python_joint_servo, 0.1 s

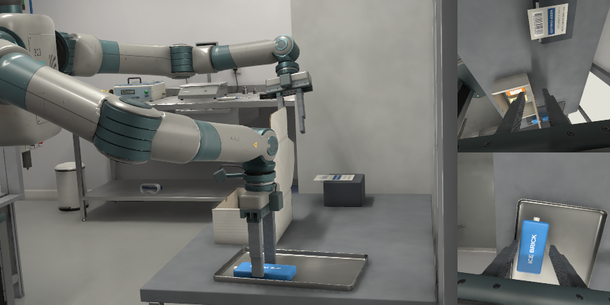R joints 69 35 -89 89 73 -78 73, 632 -206 879, 0 0 -100, 30 95 0, 71. L joints 78 49 -73 69 107 -83 -86, 714 343 1087, 4 -49 -87, 97 -20 16, 40. Torso joints 831. Base. Camera 687 -1629 1366, -8 98 -17, 100 7 -6
right.servo_j([1.209, 0.616, -1.560, 1.559, 1.271, -1.366, 1.280])
right.gripper.move(0.071)
left.servo_j([1.364, 0.863, -1.274, 1.209, 1.869, -1.444, -1.503])
left.gripper.move(0.040)
torso.move(0.831)
base.move(0.000, 0.000, 0.000)

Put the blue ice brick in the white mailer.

right.servo_j([1.210, 0.594, -1.570, 1.540, 1.268, -1.356, 1.288])
